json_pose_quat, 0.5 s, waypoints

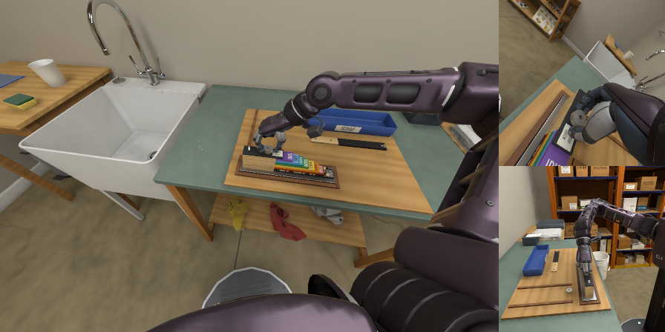R 447 -131 959, 0 -1 -100, 38 93 -1, 27, tips 13 19 105, 20 59 105, 5 59 105, -9 35 50, -19 34 46. Base. Camera 125 -17 1305, 61 -11 -78, -18 -98 0
{"arm": {"position": [0.447, -0.131, 0.959], "rotation": [0.002, 0.192, 0.981, -0.005], "gripper": 0.027, "thumb": [0.013, 0.019, 0.105], "index": [0.020, 0.059, 0.105], "middle": [0.005, 0.059, 0.105], "ring": [-0.009, 0.035, 0.050], "little": [-0.019, 0.034, 0.046]}, "base": [0.000, 0.000, 0.000]}

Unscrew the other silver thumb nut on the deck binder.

{"arm": {"position": [0.446, -0.129, 0.959], "rotation": [-0.001, 0.560, 0.828, -0.002], "gripper": 0.028, "ring": [-0.009, 0.034, 0.056], "little": [-0.017, 0.033, 0.049]}}
